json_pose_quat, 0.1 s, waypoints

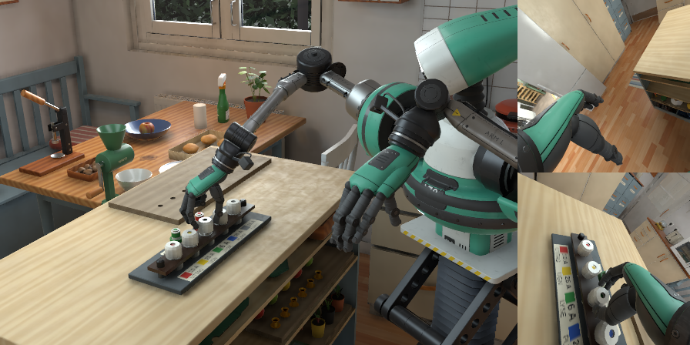R 463 -399 77, -1 0 -100, 98 -21 -1, 37, tips 15 20 124, 24 72 126, 6 73 125, -10 40 66, -22 39 59. L 443 170 298, 0 0 -100, -100 0 0, 96, tips 15 12 123, 21 -106 124, 4 -106 125, -13 -107 122, -28 -104 102. Base. Camera 1019 828 747, -46 -80 -38, -86 51 -2
{"right": {"position": [0.463, -0.399, 0.077], "rotation": [0.004, -0.776, -0.630, 0.004], "gripper": 0.037, "thumb": [0.015, 0.020, 0.124], "index": [0.024, 0.072, 0.126], "middle": [0.006, 0.073, 0.125], "ring": [-0.010, 0.040, 0.066], "little": [-0.022, 0.039, 0.059]}, "left": {"position": [0.443, 0.170, 0.298], "rotation": [0.000, 0.707, -0.707, 0.000], "gripper": 0.096, "thumb": [0.015, 0.012, 0.123], "index": [0.021, -0.106, 0.124], "middle": [0.004, -0.106, 0.125], "ring": [-0.013, -0.107, 0.122], "little": [-0.028, -0.104, 0.102]}, "base": [0.000, 0.000, 0.000]}

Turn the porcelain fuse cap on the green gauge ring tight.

{"right": {"position": [0.464, -0.399, 0.076], "rotation": [0.005, -0.790, -0.613, 0.004], "gripper": 0.019, "index": [0.024, 0.065, 0.126], "middle": [0.006, 0.066, 0.125], "little": [-0.021, 0.039, 0.059]}, "left": {"position": [0.443, 0.171, 0.298]}, "base": [-0.001, 0.000, 0.000]}
